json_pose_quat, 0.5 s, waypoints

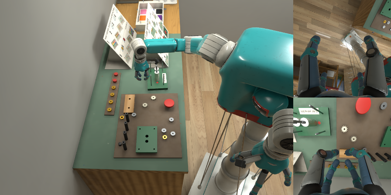R -14 -651 196, -1 1 -100, 97 -26 -1, 26, tips 0 -20 123, 19 0 123, 0 19 123, -19 0 123. L 418 -7 507, 0 0 -100, 0 -100 0, 126, tips 0 73 123, 73 0 123, 0 -73 123, -73 0 123. Base. Camera 782 -120 1165, -53 -35 -77, -48 87 -6
{"right": {"position": [-0.014, -0.651, 0.196], "rotation": [0.008, -0.794, -0.607, -0.002], "gripper": 0.026, "thumb": [0.000, -0.020, 0.123], "index": [0.019, 0.000, 0.123], "middle": [0.000, 0.019, 0.123], "ring": [-0.019, 0.000, 0.123]}, "left": {"position": [0.418, -0.007, 0.507], "rotation": [0.000, 1.000, 0.000, 0.000], "gripper": 0.126, "thumb": [0.000, 0.073, 0.123], "index": [0.073, 0.000, 0.123], "middle": [0.000, -0.073, 0.123], "ring": [-0.073, 0.000, 0.123]}, "base": [0.000, 0.000, 0.000]}

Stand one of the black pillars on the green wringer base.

{"right": {"position": [0.176, -0.653, 0.149], "rotation": [0.003, -0.794, -0.608, 0.001], "index": [0.020, 0.000, 0.123], "middle": [0.000, 0.020, 0.123]}}
